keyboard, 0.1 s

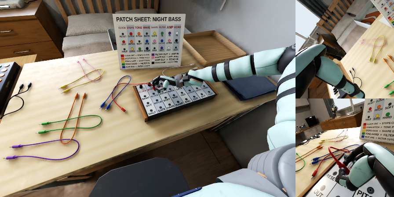R 46 424 341, -72 46 -52, -58 0 81, 1, tips 15 28 90, 15 47 91, 6 38 53. L -415 58 166, 0 100 0, 24 0 -97, 81, tips 13 10 103, 18 -89 104, 3 -90 105. Base. Head -14 46. Camera 1308, 4 83 56, 100 -4 0

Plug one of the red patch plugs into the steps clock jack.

R> a1 f2 s1 x1
